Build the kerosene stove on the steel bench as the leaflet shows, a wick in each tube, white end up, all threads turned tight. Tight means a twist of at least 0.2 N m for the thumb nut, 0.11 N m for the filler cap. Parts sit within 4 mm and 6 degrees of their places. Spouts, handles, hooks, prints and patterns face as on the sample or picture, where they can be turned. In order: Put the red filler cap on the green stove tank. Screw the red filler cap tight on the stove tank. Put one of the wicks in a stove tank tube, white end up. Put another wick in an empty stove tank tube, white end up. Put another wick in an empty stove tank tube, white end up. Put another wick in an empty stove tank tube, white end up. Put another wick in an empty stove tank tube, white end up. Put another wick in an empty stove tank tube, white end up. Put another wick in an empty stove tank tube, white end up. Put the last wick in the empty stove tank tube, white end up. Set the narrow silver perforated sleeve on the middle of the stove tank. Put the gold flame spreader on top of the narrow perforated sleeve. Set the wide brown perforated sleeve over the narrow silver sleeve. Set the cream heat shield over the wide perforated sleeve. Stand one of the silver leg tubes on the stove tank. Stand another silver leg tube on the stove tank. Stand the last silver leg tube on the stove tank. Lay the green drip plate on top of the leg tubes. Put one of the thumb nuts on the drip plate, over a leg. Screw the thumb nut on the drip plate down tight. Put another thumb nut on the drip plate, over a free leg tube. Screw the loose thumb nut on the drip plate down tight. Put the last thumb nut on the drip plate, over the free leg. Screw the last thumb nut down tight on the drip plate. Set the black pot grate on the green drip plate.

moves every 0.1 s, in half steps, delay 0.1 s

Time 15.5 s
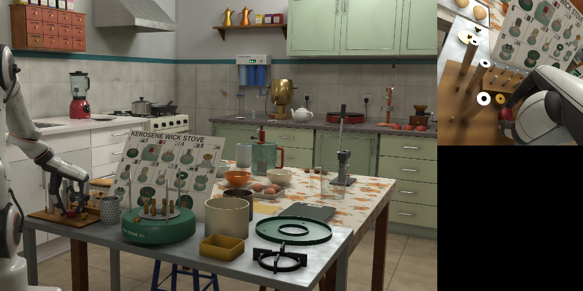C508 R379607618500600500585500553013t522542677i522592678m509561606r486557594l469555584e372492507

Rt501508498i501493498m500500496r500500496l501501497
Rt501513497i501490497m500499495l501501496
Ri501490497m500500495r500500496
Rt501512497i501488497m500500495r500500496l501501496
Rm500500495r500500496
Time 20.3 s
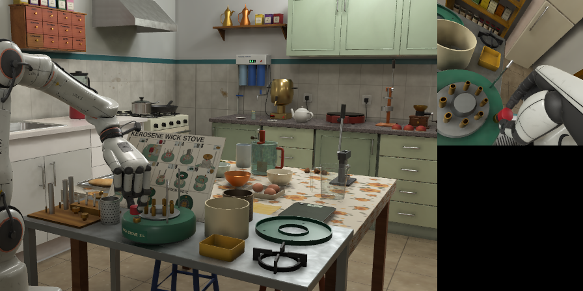C508 R440587569501600501568500426012t521543676i522590678m509564589r486560580l469559572e379491497

R500500500
R502506500
R504510500498500500500
R504510500
R504510502498500500500
R502510500
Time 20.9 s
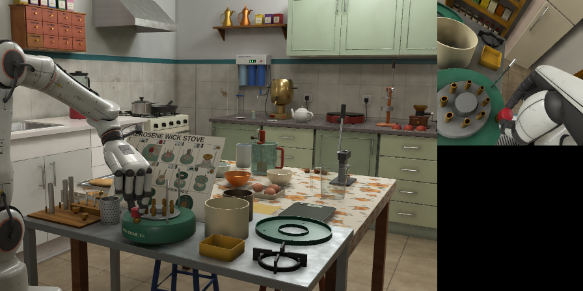C508 R441590569500600499568499426012t521543676i522590678m509564589r486560580l469559572e380491499

R500510500
R500510498
R500510498
R500498500
Rt500510498r500501499
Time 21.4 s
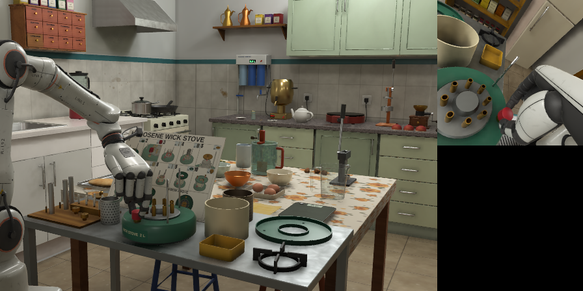C508 R441591569501600499568499426012t522544676i522590678m509564589r486560580l469559572e380491499

hold
hold
hold
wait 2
R500502498
hold
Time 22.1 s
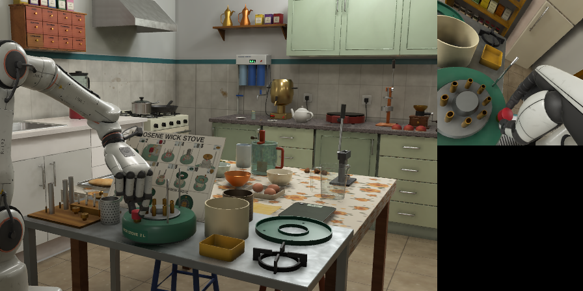C508 R441591569501600499568499426012t521544676i522590678m509564589r486561579l469559572e380491499

R500502500
R500502502
R498502502
hold
R496502498
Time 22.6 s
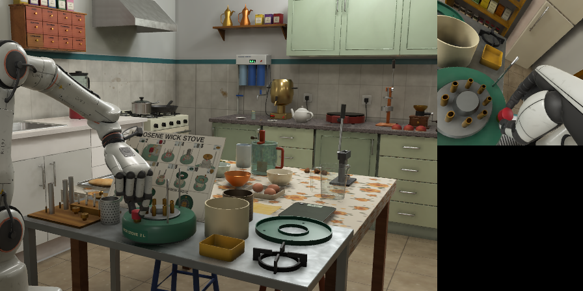C508 R441591570501600499568499426012t521544676i522590678m509564589r486561579l469559572e381491500

R498502498500498500500
R500500496
hold
R502502498
hold
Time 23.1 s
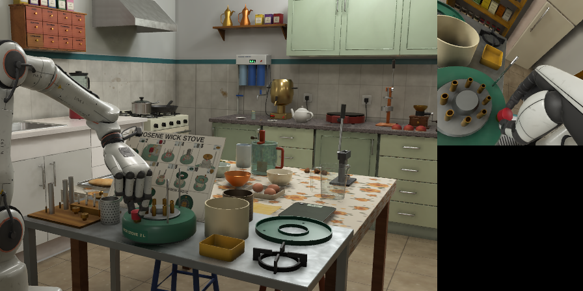C508 R441591569501600499568499427012t521543676i522590678m509564589r486561579l469559572e380491499

R500502500
R500506500
R500510500
R500514498
R500510498
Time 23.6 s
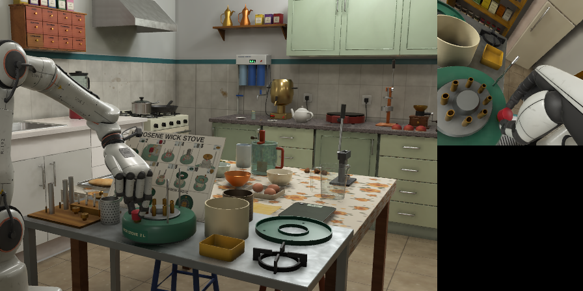C508 R441592569501600500568499427012t521543677i522590678m509564589r486561579l469559572e380491499

R500498498500500500500
hold
Rt500513496
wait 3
R498500496t500512497i501491497
Rt500505499i501496499
Rt500499500i500501500
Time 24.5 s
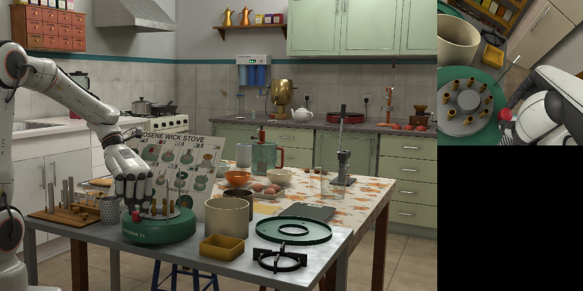C508 R441592570501600499568499427013t522542677i522589677m509564589r486561579l469559572e380491500

R498500496500502500500
Rt500499500i500502500
Rt500498500i500502500
Rt500496500i500504500
Rt499491500i499509500m500498507r500500504l501498505
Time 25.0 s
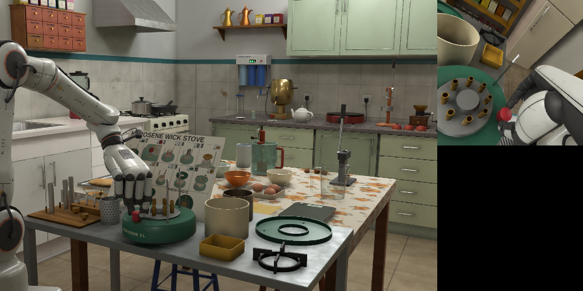C508 R441593569501600499568499427018t522538677i522593678m509564589r486561579l469559572e380491500

Ri499509500m500497510r500498505l500498504
Rm500498511r500497510l501497508
Rm499500509r500499506l500499505
Ri500501500m499502505r500500505l500500504
Rm500501503r500500503l501500502
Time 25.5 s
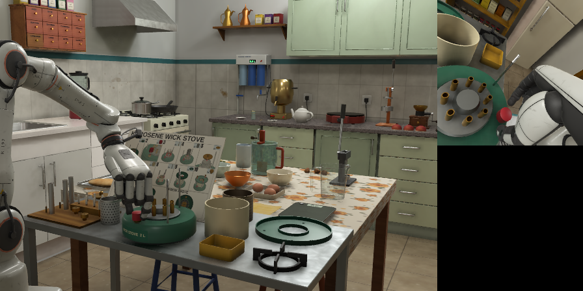C508 R441592569501600499568499427030t521531677i521602678m509561603r486558589l469556581e380491500

R497500488504502496500r500500503l501500502
R493500472511508487500m500500502r500500502l501500502
R488500462517510483500r500499502l500500502
R488500460517512483500l500499502
R497500480510508490500
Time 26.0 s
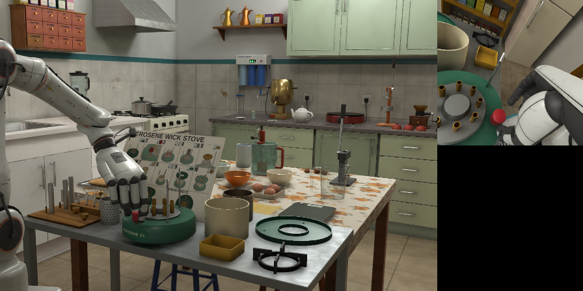C508 R440593563512599510563500422030t521531677i521603678m509562605r486557593l469556584e377490489

R508500504504504496500
R517500523l501500500
R523500529t501500500
R531500523t503501500
R538500510t504503500
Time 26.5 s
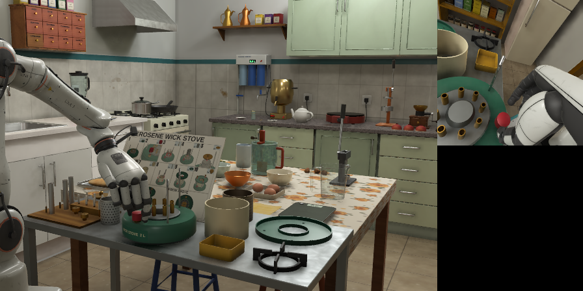C508 R444593567514598511561500421033t519527677i521603678m509562605r486557594l470555585e378490494

R538498492
R533500477t503506499
R531500467t500507499
R528500461t498508499
R512498455t496507499
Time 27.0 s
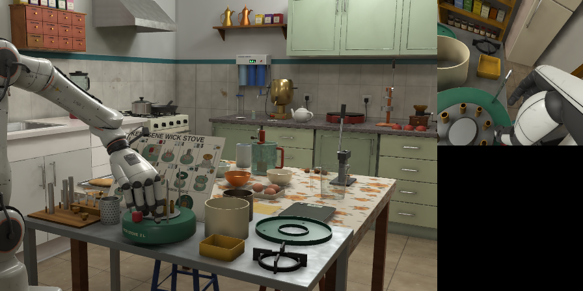C508 R453593562513598511561501421029t524532676i521603678m509562605r486557594l470555585e378490492

R488498454t497502500
R466500463t499498500
R453500476t500497500
R456500500t500497500
R465500526
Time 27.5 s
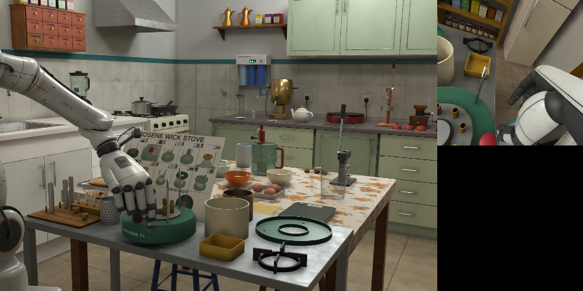C508 R446593554514598511561500421029t521532676i521603678m509562605r486557594l470555585e374490483

R474502539
R482500541
R496500540
R512500542t504497501
R529500533t505498501
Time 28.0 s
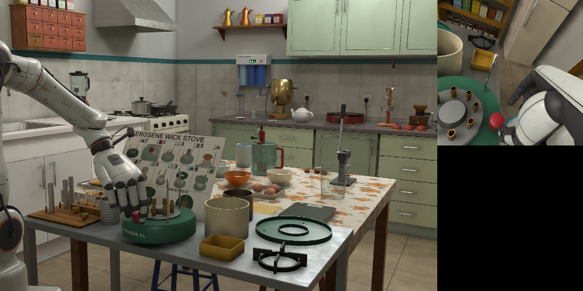C508 R442593565514598511561500421031t518530676i521603678m509562605r486557594l470555585e377490491

R541500518
R542500496t505503500
R539498478
R535500466t501506499
R532500461t498507499
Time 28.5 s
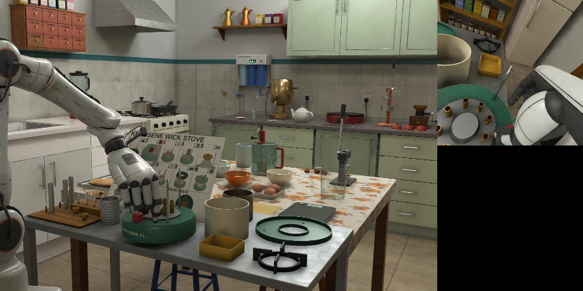C508 R451593565513599511561500421035t526526677i521603678m509562605r486557594l470555585e379490494

R514500455t496507499
R488498454t497502500
R466500463t498499500
R455500476
R456500500t499498500
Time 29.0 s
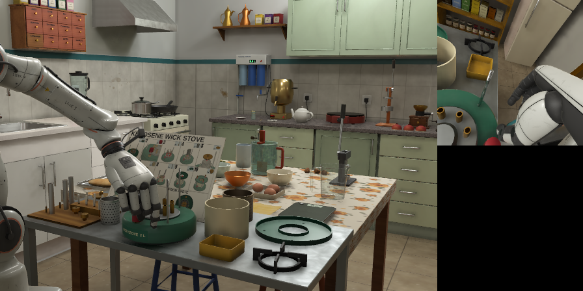C508 R449593555514598511562501421029t522532676i521603678m509562605r486557594l470555585e375490486

R465500524
R476500539
R482500543
R496500542
R512500542t503498501
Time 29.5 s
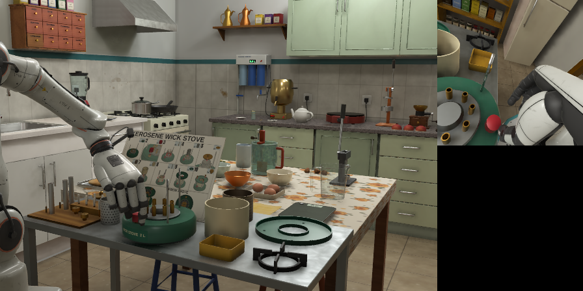C508 R441593563514598510561500421029t518531676i521603678m509562605r486557594l470555585e377490489

R529500531t504499501
R541500516t505500500
R544500498t505503500
R539500480
R527498487t502508499
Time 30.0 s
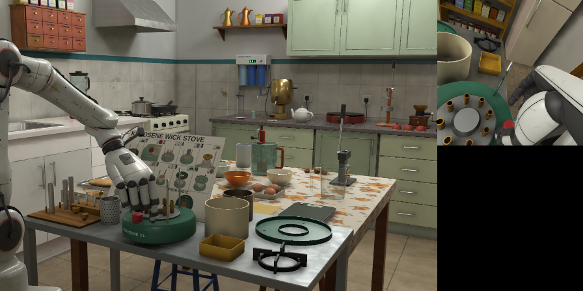C508 R449593567513599511561500421035t523525677i521603678m509562605r486557594l470555585e379490495

R512498505t499508499
R499500518496492500500
R487500521492482504500t498501500
R481498521492476506500t498498500
R479498519492474506500
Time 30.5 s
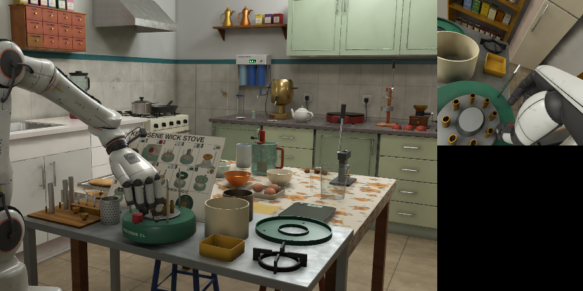C508 R449593570510599508570499428028t523532677i521603678m509562605r486557594l470555585e380490496

R478500511492474508500
R476502501492474508500
R476504493492476508500
R478504491492476508500
R484502495494482504500
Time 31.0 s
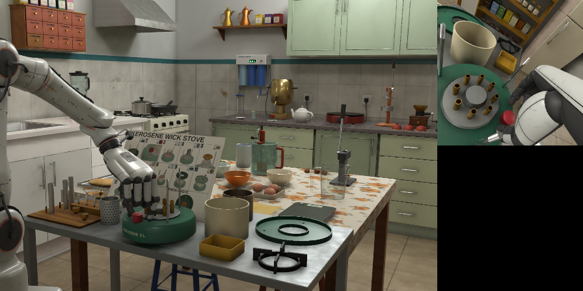C508 R442594570501600501585500447030t522531676i521603678m509562605r486557594l470555585e378490493

R494500498498492502500
hold
hold
R498498490506514496500
R495496480510528492500
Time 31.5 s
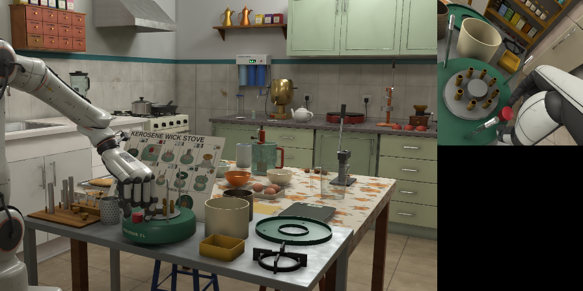C508 R441595569501600501585500447030t522531676i521603678m509562605r486557594l470555585e377490491

R493494476512534489500
R493494478512534489500
R493496478512534489500
R495498480510532492500
R506498494506520496500
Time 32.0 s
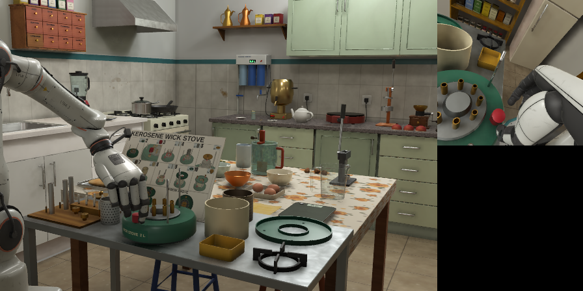C508 R440593564513599510564500423030t522531676i521603678m509562605r486557594l470555585e376490489

R516500509
R525500519
R529500521
R535500512
R536500500t503505500
